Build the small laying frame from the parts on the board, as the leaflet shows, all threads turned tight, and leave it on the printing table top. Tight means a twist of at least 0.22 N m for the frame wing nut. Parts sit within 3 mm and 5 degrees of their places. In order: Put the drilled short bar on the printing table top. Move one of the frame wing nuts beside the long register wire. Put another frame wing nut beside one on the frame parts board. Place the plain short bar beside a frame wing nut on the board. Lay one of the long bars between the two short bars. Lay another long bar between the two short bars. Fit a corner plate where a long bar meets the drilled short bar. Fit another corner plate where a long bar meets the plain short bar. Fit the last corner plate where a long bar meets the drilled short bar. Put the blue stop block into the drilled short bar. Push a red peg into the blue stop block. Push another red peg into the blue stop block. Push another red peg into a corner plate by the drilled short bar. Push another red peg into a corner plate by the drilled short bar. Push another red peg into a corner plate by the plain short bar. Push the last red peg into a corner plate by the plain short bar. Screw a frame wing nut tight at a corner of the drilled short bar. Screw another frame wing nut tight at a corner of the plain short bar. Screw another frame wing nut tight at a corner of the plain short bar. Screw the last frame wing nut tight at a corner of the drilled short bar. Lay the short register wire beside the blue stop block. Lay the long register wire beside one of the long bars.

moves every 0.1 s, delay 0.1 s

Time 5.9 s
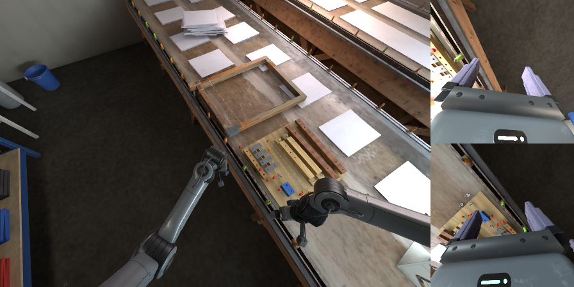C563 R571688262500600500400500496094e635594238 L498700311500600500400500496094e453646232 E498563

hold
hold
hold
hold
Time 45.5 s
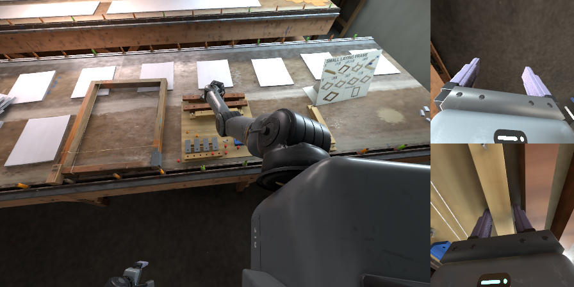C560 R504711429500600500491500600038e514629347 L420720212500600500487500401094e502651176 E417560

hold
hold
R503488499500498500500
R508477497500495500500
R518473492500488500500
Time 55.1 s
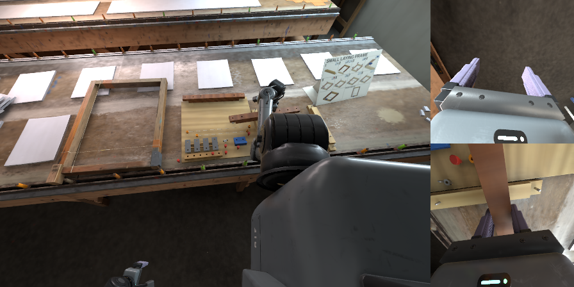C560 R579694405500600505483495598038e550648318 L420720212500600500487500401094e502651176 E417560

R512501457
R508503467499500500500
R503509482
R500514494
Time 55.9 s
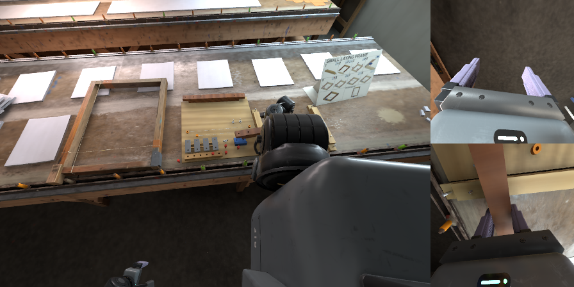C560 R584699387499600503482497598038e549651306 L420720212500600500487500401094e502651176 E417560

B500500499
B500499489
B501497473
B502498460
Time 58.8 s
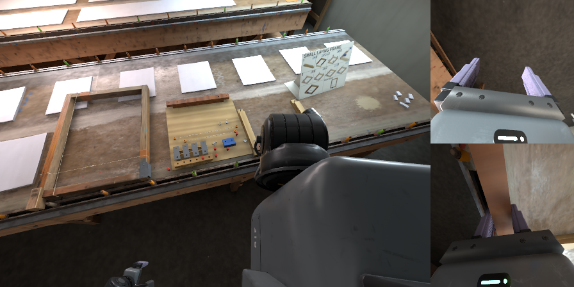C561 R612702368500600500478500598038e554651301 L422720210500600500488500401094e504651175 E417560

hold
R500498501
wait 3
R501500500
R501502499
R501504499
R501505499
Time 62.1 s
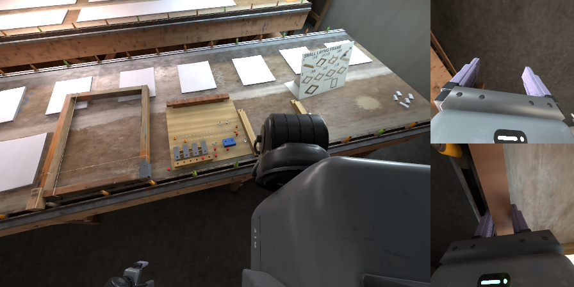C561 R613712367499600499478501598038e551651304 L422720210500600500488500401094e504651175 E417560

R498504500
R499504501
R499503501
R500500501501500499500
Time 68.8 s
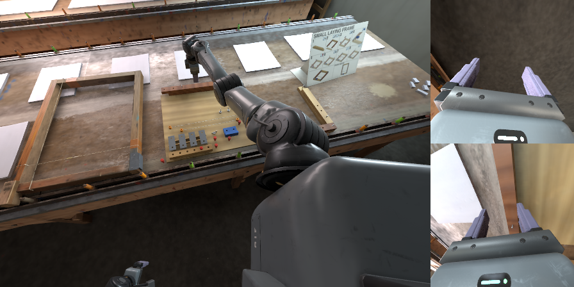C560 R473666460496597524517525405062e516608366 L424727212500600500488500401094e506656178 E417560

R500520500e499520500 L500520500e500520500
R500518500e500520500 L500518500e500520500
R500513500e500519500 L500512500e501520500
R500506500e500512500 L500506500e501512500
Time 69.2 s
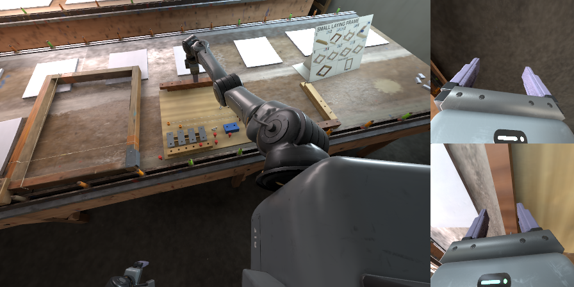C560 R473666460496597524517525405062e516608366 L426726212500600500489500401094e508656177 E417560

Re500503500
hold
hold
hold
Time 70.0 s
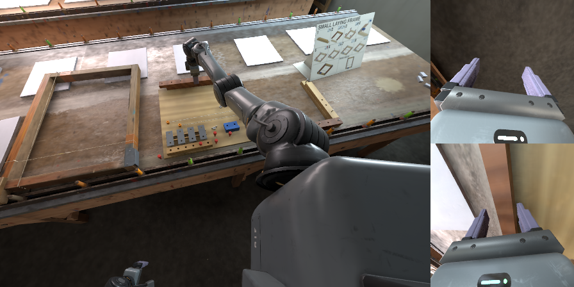C560 R468663459496597524517525405062e510600366 L418717212500600500488500401094e500647177 E417560

R500514500
R500510501500500501463
R500506501
hold
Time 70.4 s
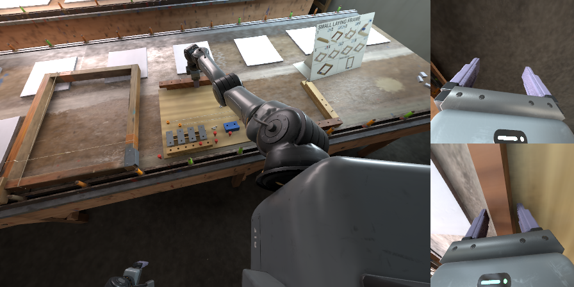C560 R468668459495597524517525405062e509599366 L418717213500600500488500401094e501647177 E417560

hold
hold
hold
hold
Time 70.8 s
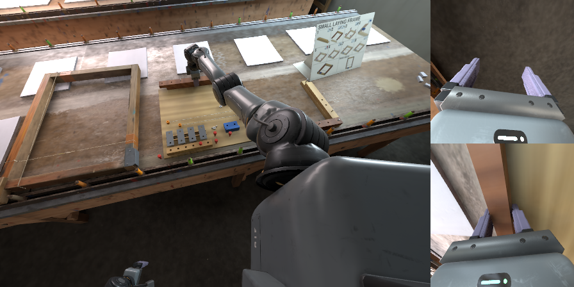C560 R468667459495597524517524405042e509599366 L418717212500600500488500401094e500647177 E417560

hold
R501489500500501500500
R503474501500502500500
R510459504500506502500
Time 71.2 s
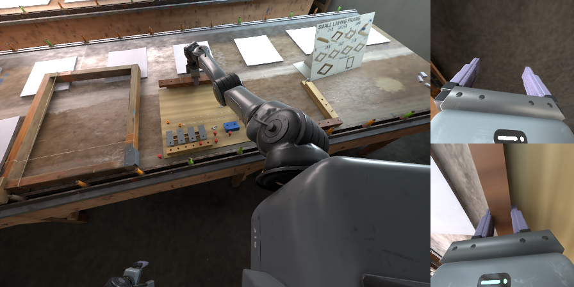C560 R472665459496597523514524404038e513606366 L421723213500600500487500401094e502653178 E417560

R518449507499512503500
R527456510498519504500
R533469511497523505500
R536483510497525505500
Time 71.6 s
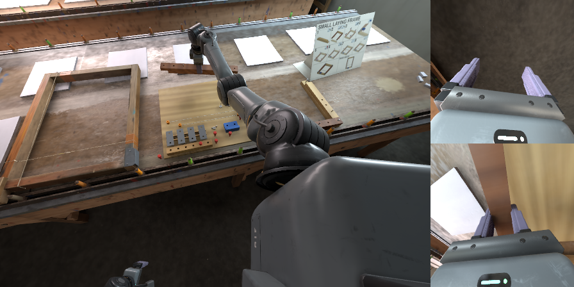C560 R479645462496598522489521403038e514600367 L418717213500600500488500401094e501647177 E417560

R537492510497525505500
R536497509497525505500
R536498509497525504500
R536499508497525504500
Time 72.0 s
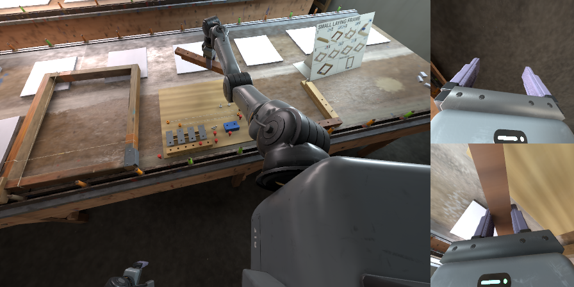C560 R498643467496598518446513417038e520598369 L418717212500600500488500401094e500647177 E417560

R537498507497525504500
R537498505498525503500
R537499504498525503500
R537499504497525503500
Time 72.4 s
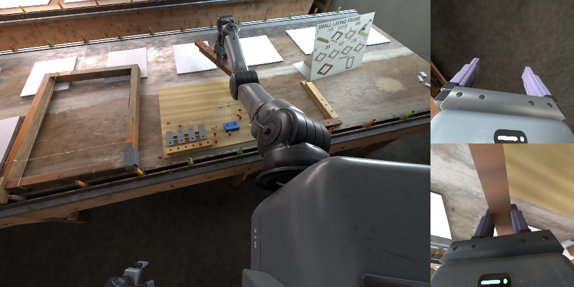C560 R512643468497599516421507440038e525598370 L418717212500600500488500401094e500648177 E417560

R537499504497525503500
R537498503498525503500
R537498501498525503500
R537499500497525502500
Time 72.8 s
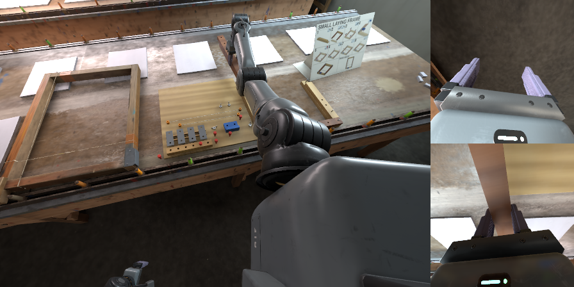C560 R529643469497599513403500475038e531595372 L418717212500600500488500401094e501648177 E417560

R537499500497525502500
R536498500498525502500
R536498498498525502500
R536499495497525501500e512485504
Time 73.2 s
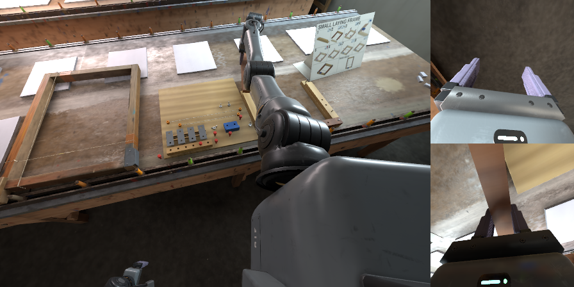C560 R545643469498600509401496514038e537589374 L418717212500600500488500401094e501647177 E417560

R536499493497525501500e512484504
R535498492498525501500
R535498491498525501500
R535499488497525501500
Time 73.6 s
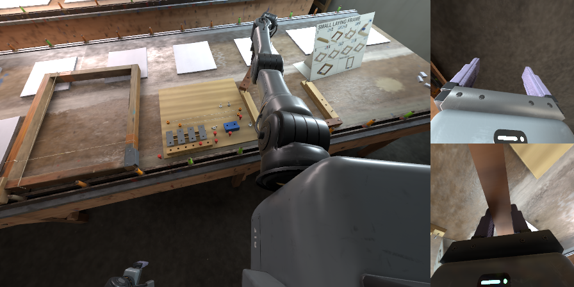C560 R561643465498600506415495552038e543584375 L418717212500600500488500401094e501648177 E417560

R535498487497525500500
R534499485498525500500
R533499483498525500500
R533502482497525500500
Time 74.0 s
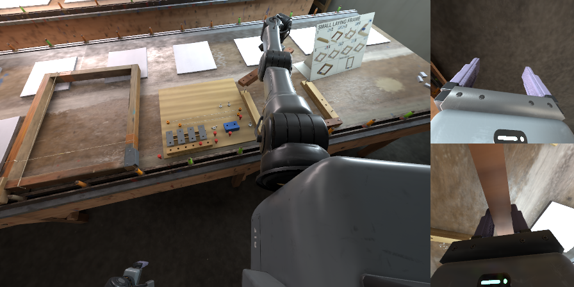C560 R577643457499600503445497584038e549583374 L418717212500600500488500401094e500647177 E417560

R533506482497525500500
R531518482498523499500
R526528484499519499500
R515531489499512500500
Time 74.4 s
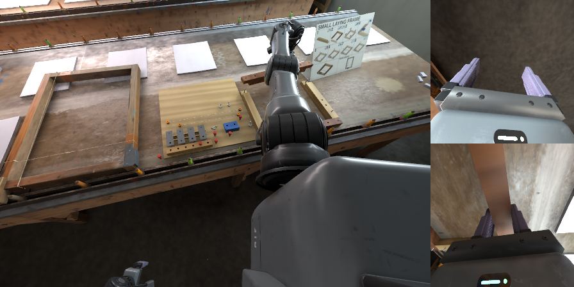C560 R589651450500600500473500596038e555587372 L418717212500600500488500401094e500647177 E417560

R506525496499505500500
R502513501
R501503502501500500500
hold
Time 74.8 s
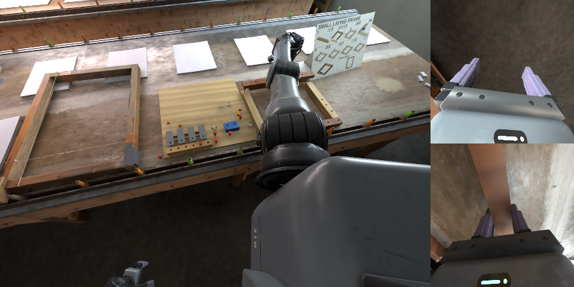C560 R594664449500600500478500598038e559595371 L421723213500600500487500401094e502653178 E417560

hold
hold
R500500501
R500502502500501499500
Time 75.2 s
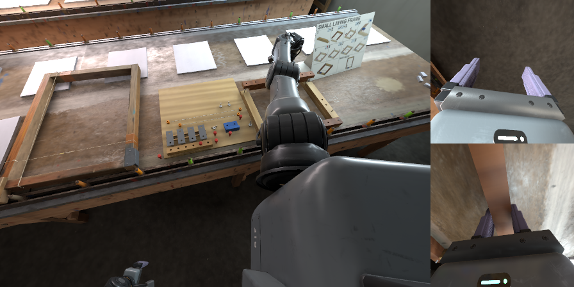C560 R594664449500600500478500598038e559595371 L420723213500600500487500401094e502653178 E417560

R500504501
R500504501500500500500
R500504500
R500504500
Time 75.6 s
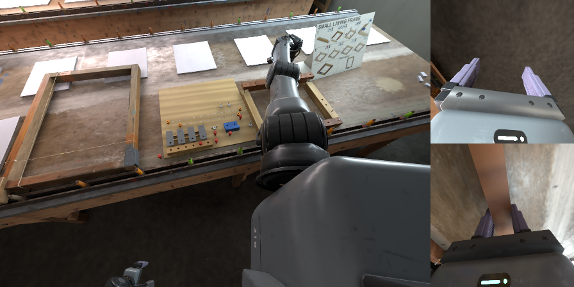C560 R594666449500600500479500598038e559596371 L421723213500600500487500401094e502653178 E417560

R500505500
R501503500
hold
R502499500
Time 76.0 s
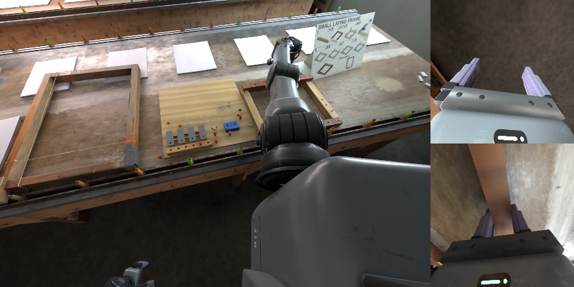C560 R594668449500600500479500598038e559596371 L421723213500600500487500401094e502653178 E417560

R501499499
R499500499
R498500501
hold
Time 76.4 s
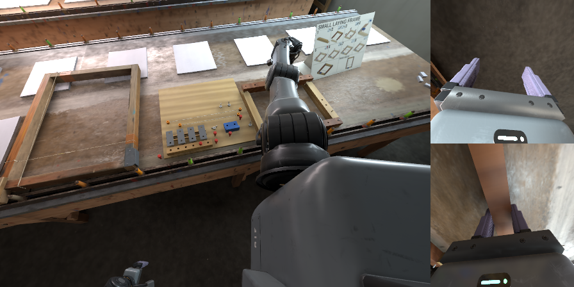C560 R590663448500600500478500598038e556591371 L418717212500600500488500401094e500647177 E417560

R500499503
R500500503
R500501502500500501500
R500502502
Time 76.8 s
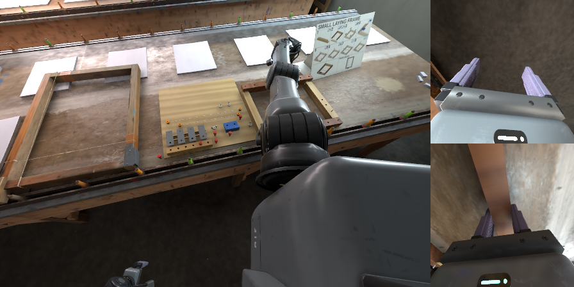C560 R590664449500600499478500598038e556590371 L418717212500600500488500401094e500647177 E417560

R500502502500500502500
R501502501e504502499
R503501501e504504498
R503501501e503503498
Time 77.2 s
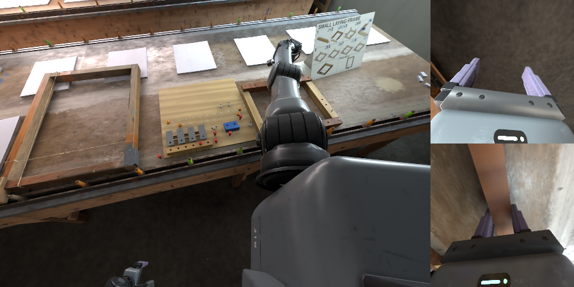C560 R591665449497600499478500598038e558591370 L418717212500600500488500401094e501647177 E417560

R502503501500500499500e501502499
R501505501
R500505501500500499500
R499503500
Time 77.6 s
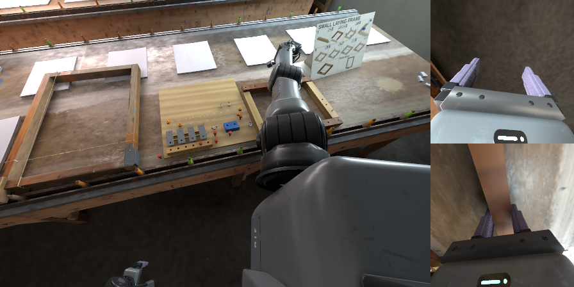C560 R594673449499600499479501598038e561597370 L421723213500600500487500401094e502653178 E417560

R498504500500500499500e497508498
R499504500
R499504500
R499503500501500500500e499506498
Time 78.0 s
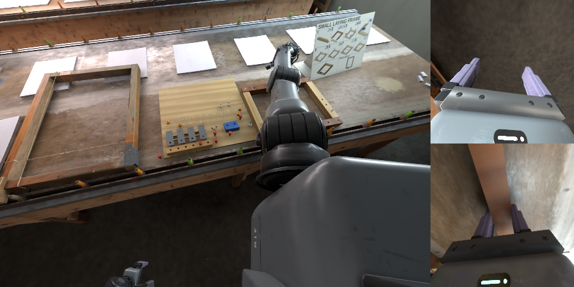C560 R591669449500600499478501598038e557594369 L418717212500600500488500401094e501647177 E417560

R499501500e500506498
Re501502500
hold
hold
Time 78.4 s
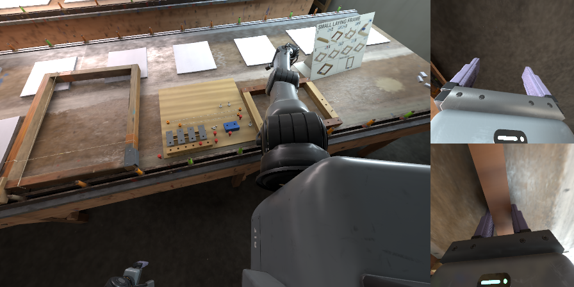C560 R591669449500600500478500598038e557595369 L418717212500600500488500401094e500648177 E417560

R500499500
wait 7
R500500500500500500516
hold
hold
hold
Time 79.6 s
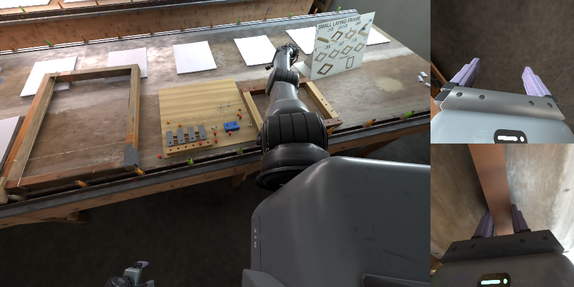C560 R591669449500600500478500598038e557595369 L418717212500600500488500401094e501648177 E417560

hold
hold
R500500500
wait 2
R500488500
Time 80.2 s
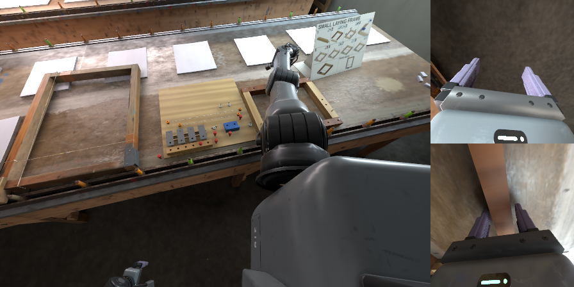C560 R591669449500600500478500598054e557595369 L418717212500600500488500401094e501648177 E417560

R499478500
R499484500e497495503
R500495500499500500500e500488505
R500499500499499500490e500486505
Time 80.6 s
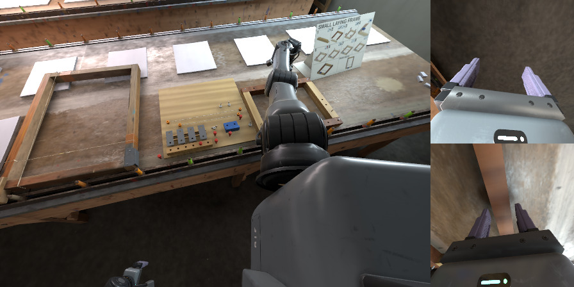C560 R590663449500600500478500598054e556594370 L418717213500600500488500401094e501648177 E417560

R496497501500495500500e498491504
R490492504500490500500e495496503
R480493509500480500500
R471496512500470500500
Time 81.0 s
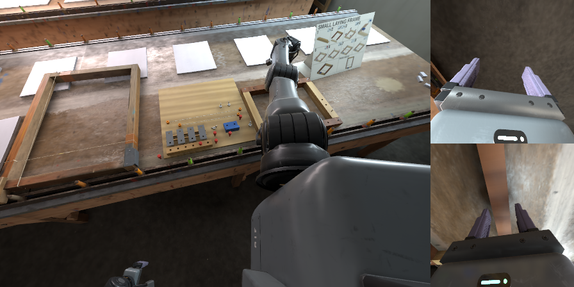C560 R587661450500600500467500594054e554591371 L418717212500600500488500401094e500648177 E417560

R464499513500463501500
R460500514500459501500
R458499513500456500500
R458499511500456500500
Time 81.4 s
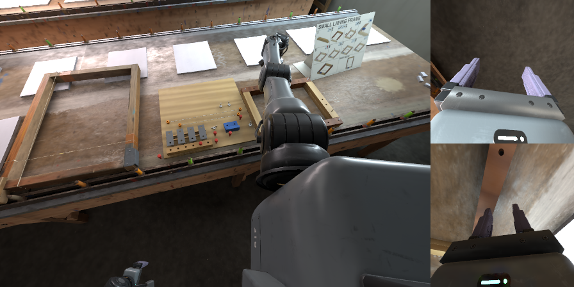C560 R571660456500600499420501560044e547593372 L418717212500600500488500401094e501647177 E417560

R457500505500456501500
R456499498500456501500
R456500489500457501500 L500500499
R457500482500457501500
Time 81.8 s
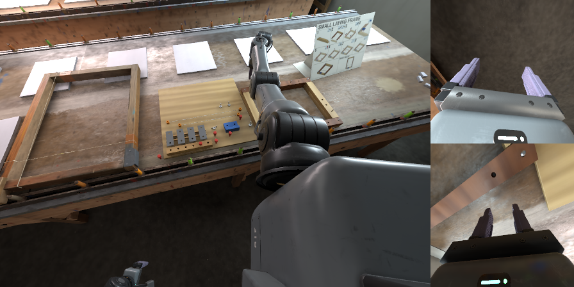C560 R552659458501600500400501496044e540605367 L418717213500600500488500401094e501648177 E417560

R460500476499459501500
R463499474499463500500
R472499478500472500500
R482500484500481501500
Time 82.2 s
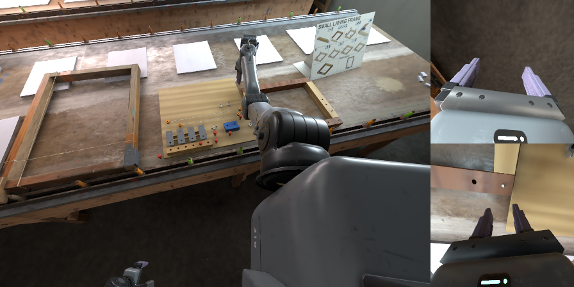C560 R534659448501600500419501441044e535620357 L418717212500600500488500401094e501647177 E417560

R492500491499490501500
R498500497
R500500501500500500500
hold
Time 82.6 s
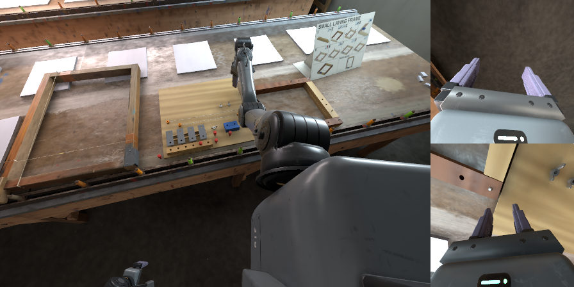C560 R531659444500600499428500431044e533622356 L418717213500600500488500401094e501647177 E417560

R501500500
hold
R501500500
R501500500
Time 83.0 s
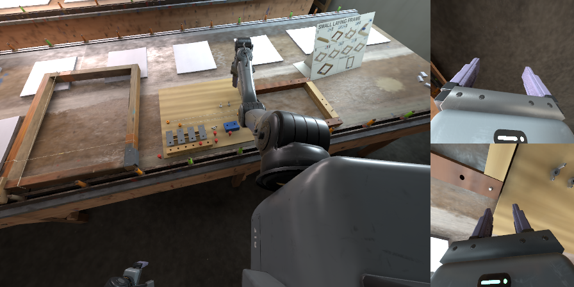C560 R531659444500600499428500431044e534622356 L418717212500600500488500401094e501647177 E417560

R501500499
hold
hold
hold
B498501502
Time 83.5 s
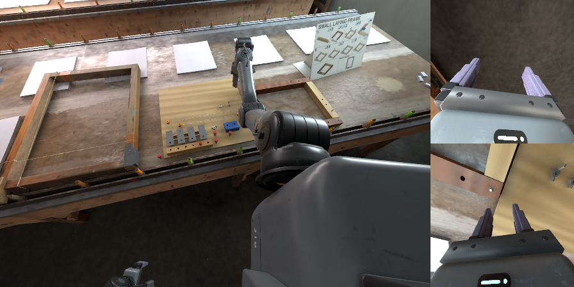C560 R531659444500600499428500431044e534622356 L418717212500600500488500401094e501647177 E417560

B492505510
B482511522
B470516535
R503503496 B460521546
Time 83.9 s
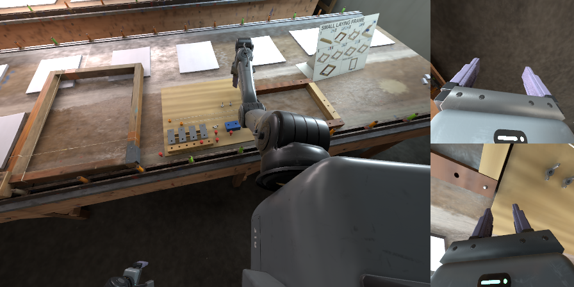C561 R533659437500600500430500428044e539623346 L428717201500600500491500400094e515648167 E417560

B453525555
B448527561
B445528565
B444528565
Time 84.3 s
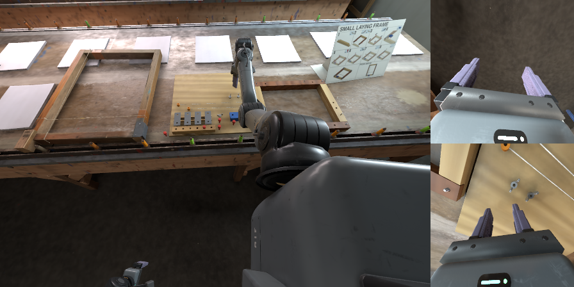C560 R532659438501600499432500427044e540622348 L432717200500600500493500400094e521648167 E417560

B446528563
B451526558
B457522551
B465518542
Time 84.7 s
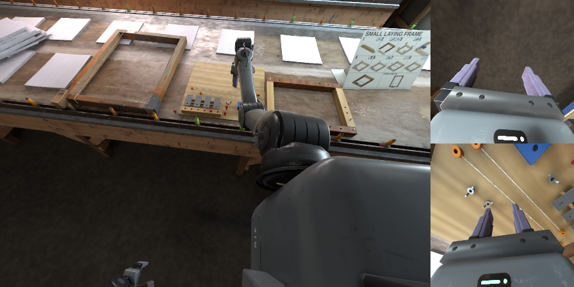C560 R530663439501600499431500427044e536625350 L429721202500600500493500400094e515651169 E417560

B475513530
B490507517
hold
hold
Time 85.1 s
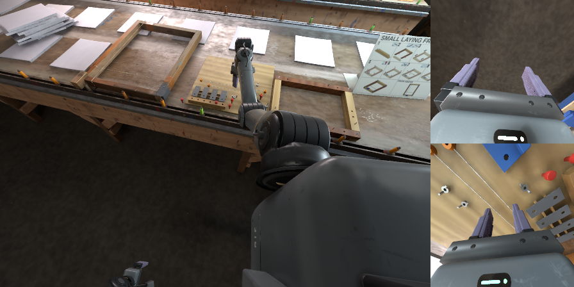C560 R530663440501600499429500430044e533625352 L421720206500600500489500401094e503651173 E417560

hold
hold
hold
hold
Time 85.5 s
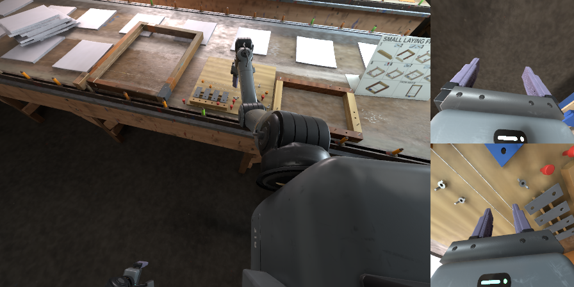C560 R534663446501600499428500430044e537626358 L423721214500600500489500401094e505651179 E417560

hold
hold
hold
hold
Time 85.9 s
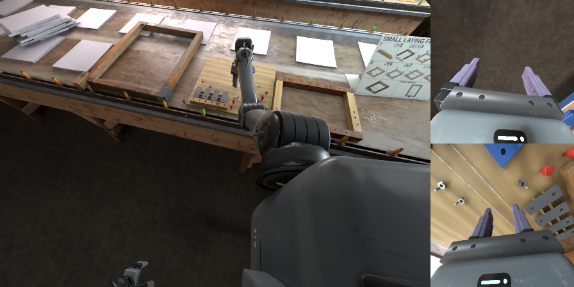C560 R534663446500600499428500430044e537626358 L423721214500600500489500401094e505651179 E417560

R492500499500492500500
R483500499500483500500
R474500498500474500500
R466500497500466500500
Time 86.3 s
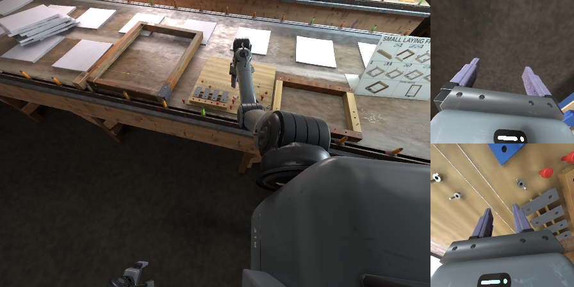C560 R527663446501600500447500415044e534626357 L423721214500600500489500401094e505651179 E417560

R461500497500461501500
R459499497499459501500
R459499497500458500500
R459499497500458501500
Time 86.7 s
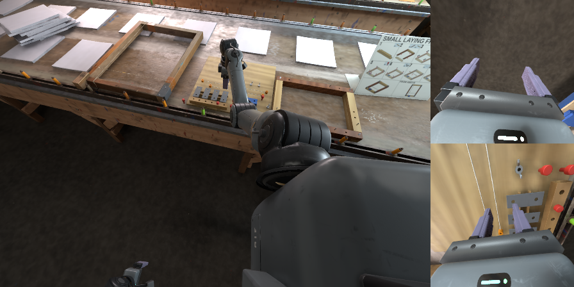C560 R512663445501600499499499400044e526625358 L423721214500600500489500401094e505651179 E417560

R459500496500459501500
R460499497500459501500
R460499497500459500500
R460499497500459500500
